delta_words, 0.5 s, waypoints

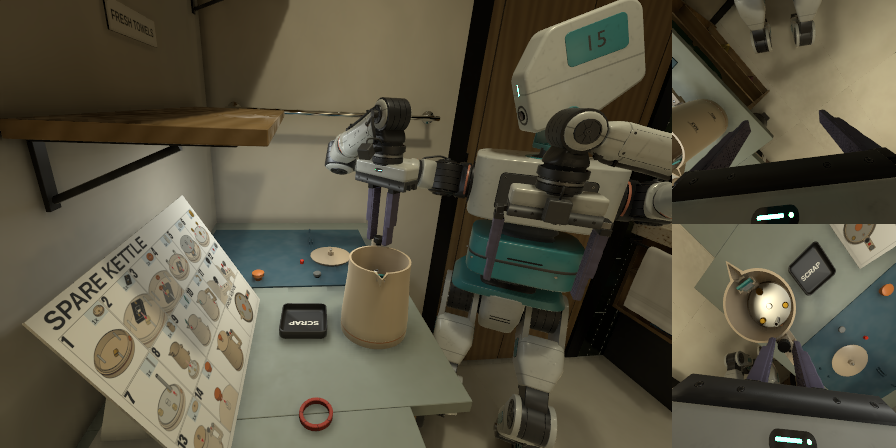R 110 275 668, 0 100 0, -69 0 73, 32. L 359 280 503, 0 100 0, 92 0 -40, 128. Base. Camera 1261, 2 35 94, 100 -5 0

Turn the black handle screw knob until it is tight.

R ccw 8 close 32 L right 0 B500500500
